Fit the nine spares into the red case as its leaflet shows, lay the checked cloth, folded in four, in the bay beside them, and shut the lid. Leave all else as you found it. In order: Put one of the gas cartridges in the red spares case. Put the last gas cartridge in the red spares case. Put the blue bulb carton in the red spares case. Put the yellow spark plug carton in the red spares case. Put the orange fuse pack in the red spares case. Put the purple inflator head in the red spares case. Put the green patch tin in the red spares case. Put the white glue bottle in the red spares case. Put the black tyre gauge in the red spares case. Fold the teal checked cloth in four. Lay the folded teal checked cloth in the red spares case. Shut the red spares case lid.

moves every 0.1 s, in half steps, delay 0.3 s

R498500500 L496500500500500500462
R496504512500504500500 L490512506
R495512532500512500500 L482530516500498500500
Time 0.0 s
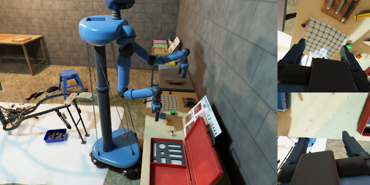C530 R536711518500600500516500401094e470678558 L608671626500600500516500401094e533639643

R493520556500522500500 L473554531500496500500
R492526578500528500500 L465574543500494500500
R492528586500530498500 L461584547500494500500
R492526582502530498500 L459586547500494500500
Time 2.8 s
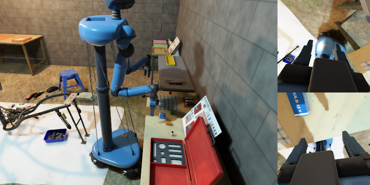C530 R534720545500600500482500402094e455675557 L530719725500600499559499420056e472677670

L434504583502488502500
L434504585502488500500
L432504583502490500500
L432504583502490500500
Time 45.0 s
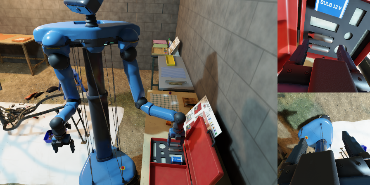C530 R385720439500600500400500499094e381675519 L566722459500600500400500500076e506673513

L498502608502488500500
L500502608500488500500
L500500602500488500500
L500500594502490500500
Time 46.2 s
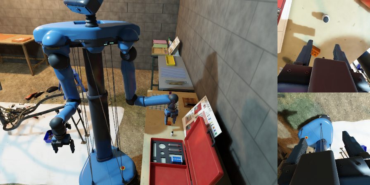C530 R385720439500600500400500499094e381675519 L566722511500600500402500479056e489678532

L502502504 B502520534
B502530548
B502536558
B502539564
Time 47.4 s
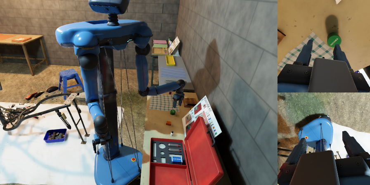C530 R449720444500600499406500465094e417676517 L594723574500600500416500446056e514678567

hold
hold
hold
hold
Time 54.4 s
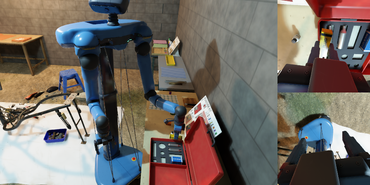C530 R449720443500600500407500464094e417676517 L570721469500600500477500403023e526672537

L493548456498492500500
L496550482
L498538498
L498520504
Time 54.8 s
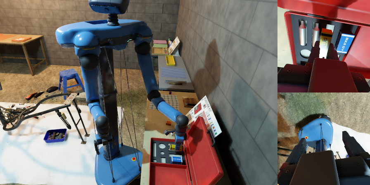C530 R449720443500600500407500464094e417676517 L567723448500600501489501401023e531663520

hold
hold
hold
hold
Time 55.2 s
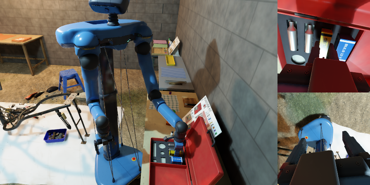C530 R449720443500600500407500464094e417676517 L567732446500600500490500400023e531661518

hold
L500498502
hold
hold
hold
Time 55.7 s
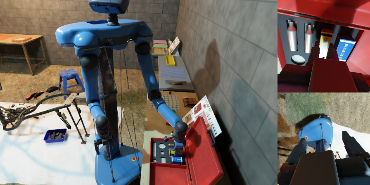C530 R449720443500600500407500464094e417676517 L567732446500600500490500400023e531661518

L498500502504500498500
L500504502510500498500
L500506504512498498500
L500506502510498498500
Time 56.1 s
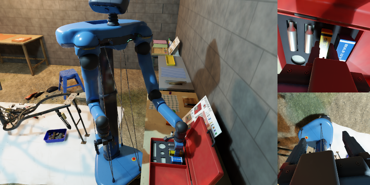C530 R449720443500600500407500464094e417676517 L567732446500600500490500400023e531661518

L496504500508500498500
L494500500
L494502502498500500500
L498506504492500502500
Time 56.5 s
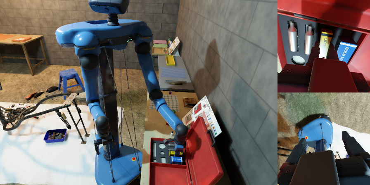C530 R449720443500600500407500464094e417676517 L568733446501600508491509401023e533657513

L500508504488500504500
L500508504488500504500
L498506504490500504500
hold
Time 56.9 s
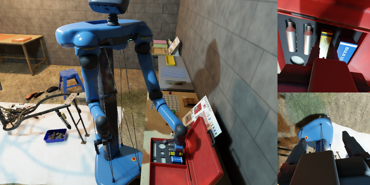C530 R449720443500600500407500464094e417676517 L567734445501600506491506401023e532657513

hold
hold
L498500502500500500510
L498500502500500500507
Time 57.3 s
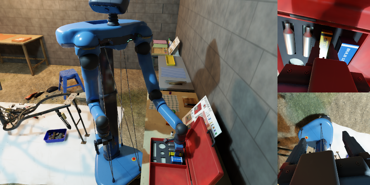C530 R449720443500600500407500464094e417676517 L567736446498600500491500400023e532660517

hold
hold
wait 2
L500488504
L498466504
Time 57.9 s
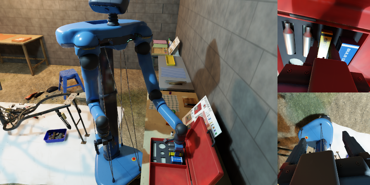C530 R449720443500600500407500464094e417676517 L567736446498600500491500400030e532660517

L498448512
L499436530500502500500
L499442556500504500500
L500470584500504500500
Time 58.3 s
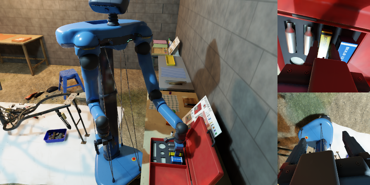C530 R449720443500600500407500464094e417676517 L567732446498600500491500400030e532660517

L500494602502506500526
L500502608502506500500
L502500608500506500500
L502500608500506500500
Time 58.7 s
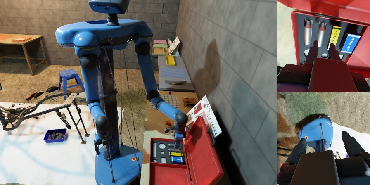C530 R449720443500600500407500464094e417676517 L567721457499600499489499401030e529667528

L500502606502506498500
L500502606502506498500
L500500608502506500500
L500500608502504500500
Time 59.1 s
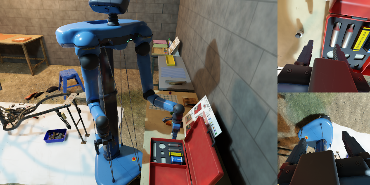C530 R449720443500600500407500464094e417676517 L568721480499600499484499401056e522675546

L500502606502506500500
L500502606500506500500
L502500602500506498500
L502502596
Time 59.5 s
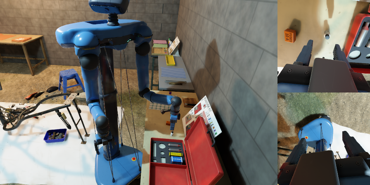C530 R449720443500600500407500464094e417676517 L568721503500600500480500402056e513678560

L500510576502504500500
L499522542
L498526514
L500514504
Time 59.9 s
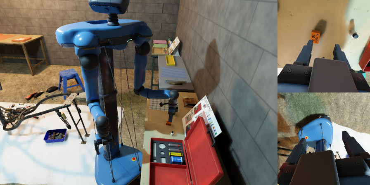C530 R449720443500600500407500464094e417676517 L569721525500600499476499403056e503678570

hold
hold
hold
L498518500500502498494
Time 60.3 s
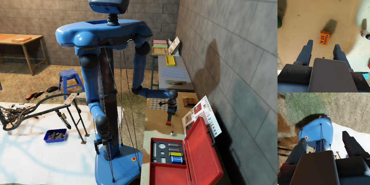C530 R449720443500600500407500464094e417676517 L569725530500600500475500403056e500678571

L498538500
L498546500500502500500
L498544500500502500500
L498538500
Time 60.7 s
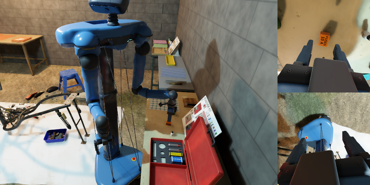C530 R449720443500600500407500464094e417676517 L569728530500600500474500403056e500678571

L498528502
L498514502
hold
L498500502
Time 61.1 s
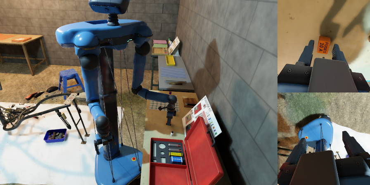C530 R449720443500600500407500464094e417676517 L569737530500600500473500404050e499678571

L498500502500500500471
hold
hold
hold
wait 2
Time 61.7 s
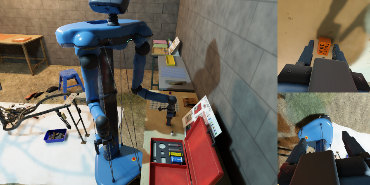C530 R449720443500600500407500464094e417676517 L569738530500600500473500404050e499678571

hold
hold
L500478502
L500452500
L496432488500506500500
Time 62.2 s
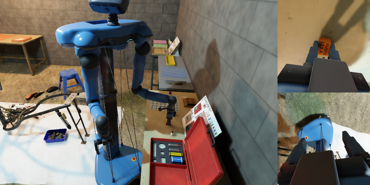C530 R449720443500600500407500464094e417676517 L569738530500600500473500404029e499678571

L489424470500514500500
L483448440500526500500
L476478414500536500500
L474494403500542502500
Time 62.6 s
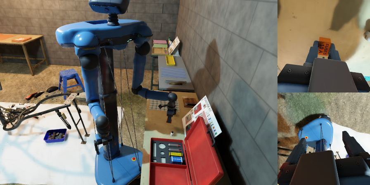C530 R449720443500600500407500464094e417676517 L568726528501600500470500405029e501678571

L474498401500544502500
L474500401498544500500
L472500403498542500500
L472498403498542502500
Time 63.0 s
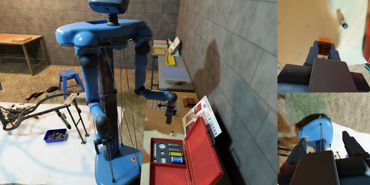C530 R449720443500600500407500464094e417676517 L564721512501600501448501414029e507678567

L472498401498542502500
L472498401498544500500
L472498403498544500500
L474496403500542500500
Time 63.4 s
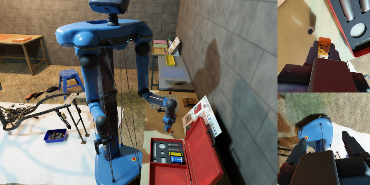C530 R449720443500600500407500464094e417676517 L558721490500600500423501436029e514678556

L474496403500542500500
L472496403498542500500
L472498403498542500500
L474500405498542500500
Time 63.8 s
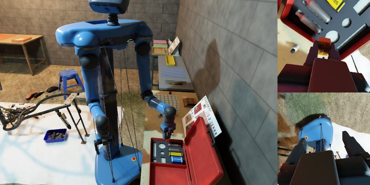C530 R449720443500600500407500464094e417676517 L553721468500600500407501464029e519674541

L476506412498538500500
L483526440498526500500
L489548470498514500500
L496548490498506500500
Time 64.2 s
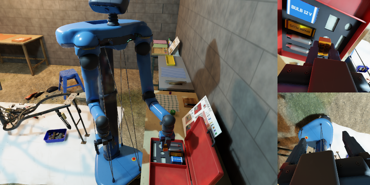C530 R449720443500600500407500464094e417676517 L547721446500600500400500496029e521666523

L500536500
L500518504
hold
L498500504
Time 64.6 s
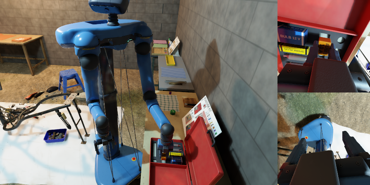C530 R449720443500600500407500464094e417676517 L544729436500600500400500510029e522661514

hold
hold
hold
L500502502498500498500
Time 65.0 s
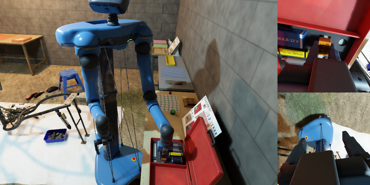C530 R449720443500600500407500464094e417676517 L544732437500600499400500509029e522661514

L500506500494500492500
L498506500492502488500
L498506500490502488500
L496506504492500492500
hold
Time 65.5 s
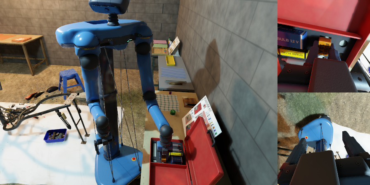C530 R449720443500600500407500464094e417676517 L545733436504600497401504510029e521662516

L496504504502500502500
L498506502506500506500
L500508500510500510500
L500508500510500512500
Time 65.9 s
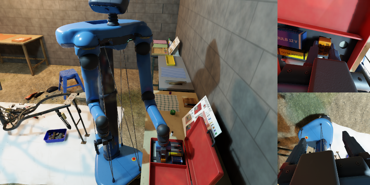C530 R449720443500600500407500464094e417676517 L544734437508599492401509510029e519665519

L500506502508500510500
hold
hold
L500502504500500500510
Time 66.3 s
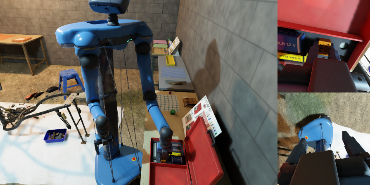C530 R449720443500600500407500464094e417676517 L544736436501600499401501510029e522661514

L500502502500500500507
hold
hold
L498498502
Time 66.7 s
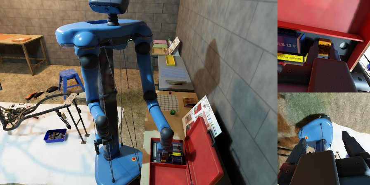C530 R449720443500600500407500464094e417676517 L544736436500600500401500510029e523659512

L498480504
L498458504
L504442516
L511434538500498500500
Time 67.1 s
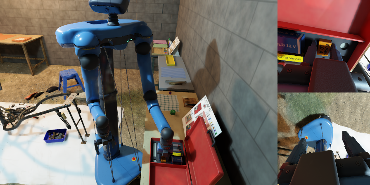C530 R449720443500600500407500464094e417676517 L544736436500600500401500510036e523659512

L519452566
L530480587500496500520
L536498599
L536502603502496500500
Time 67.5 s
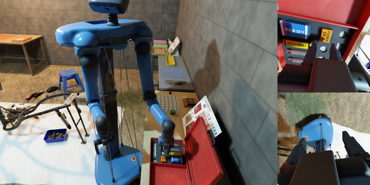C530 R449720443500600500407500464094e417676517 L546723442500600500400500509036e522663518

L534502603502496500500
L534500601502496500500
L534500601502496500500
L532502603
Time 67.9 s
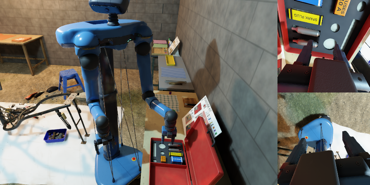C530 R449720443500600500407500464094e417676517 L554722463500600500400500507056e521672534

L530502603500496500500
L530500603
L528500605502496500500
L526500605502496498500
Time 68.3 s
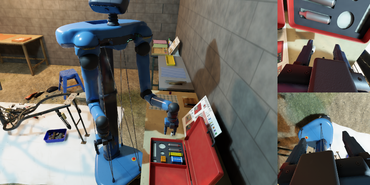C530 R449720443500600500407500464094e417676517 L562722485500600500400500504056e518676550

L524502604500496498500
L522502604
L522500606502496500500
L520500606
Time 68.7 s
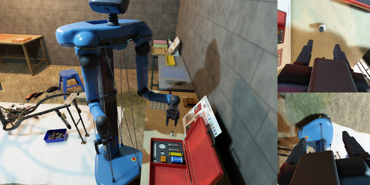C530 R449720443500600500407500464094e417676517 L568721508500600500400500501056e512678562

L518500606502496500500
L518500606
L518502608502496498500
L518502608502496498500
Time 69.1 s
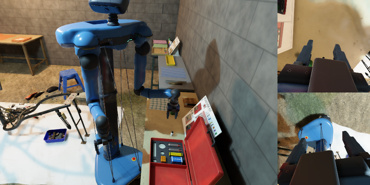C530 R449720443500600500407500464094e417676517 L573721533499600499400499498056e502678569

L516500608502496500500
L518500608502496500500
L518500608
L518500608502496498500
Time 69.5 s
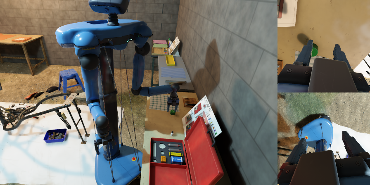C530 R449720443500600500407500464094e417676517 L577721553500600499400500496056e499678568

L518502608
L518500608502496500500
L518500608502496500500
L518500608502496500500
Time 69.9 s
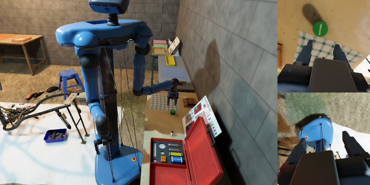C530 R449720443500600500407500464094e417676517 L581721576500600499400500493056e502678565

L518500608
L518500608502496500500
L518500608
L518500608502496500500
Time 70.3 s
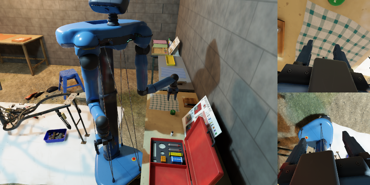C530 R449720443500600500407500464094e417676517 L585721599500600499400500490056e511678568

L518500610
L516500608502496500500
L516498608
L518498608500496500500
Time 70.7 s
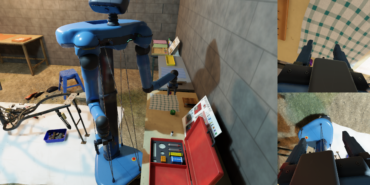C530 R449720443500600500407500464094e417676517 L589721623500600499401500488056e523677577

L518500602
L516502594502496500500
L509512568
L505524532
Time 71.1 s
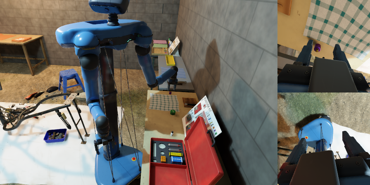C530 R449720443500600500407500464094e417676517 L593721646500600499401499485056e533671590

L500522508
hold
hold
hold
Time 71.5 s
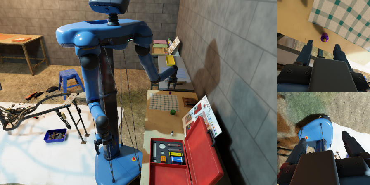C530 R449720443500600500407500464094e417676517 L595725657499600499401499484056e539666600

hold
hold
hold
L500502502
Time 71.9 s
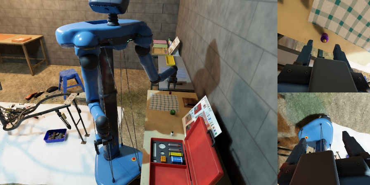C530 R449720443500600500407500464094e417676517 L594725657500600500401500484056e539666600

hold
hold
L496518498500500498490
L494538496
L494546496
